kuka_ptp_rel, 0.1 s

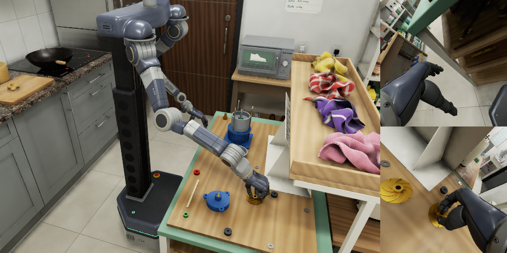R joints 35 46 -26 35 46 -50 -48, 630 -383 834, 0 0 -100, 96 26 0, 14, tips 15 31 124, 24 59 126, 7 61 125, -10 40 61, -21 40 55. L joints 2 -39 12 80 36 -5 -27, 191 288 669, 0 0 -100, -96 -29 0, 96, tips 15 12 123, 21 -106 124, 4 -106 125, -13 -107 122, -28 -104 102. Torso joints 686. Base. Camera 614 -1227 1655, -25 81 -53, 95 31 2

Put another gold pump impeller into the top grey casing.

R: PTP_REL {A1 0.18, A2 -0.07, A3 -0.08, A4 0.76, A5 -0.31, A6 -0.51, A7 0.51}
R: GRIP(0.0)
